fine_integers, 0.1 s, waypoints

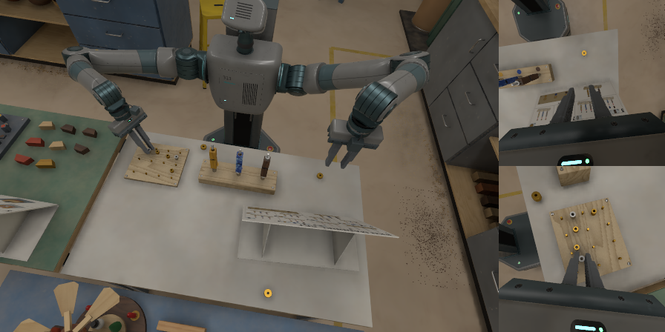R 444 -320 858, 16 35 -92, 91 -42 0, 14. L 524 357 1085, 0 0 -100, -1 100 0, 36. Base. Camera 998 110 1756, -52 -2 -85, -15 99 7
44368,-31961,85809,-24285,-15562,-4909,1444,52413,35737,108550,138,-31387,-48,3632,0,0,0

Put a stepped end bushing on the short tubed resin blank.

44380,-31936,86813,-24396,-15421,-4913,47,52423,35811,108524,120,-31410,-50,3632,2,11,1
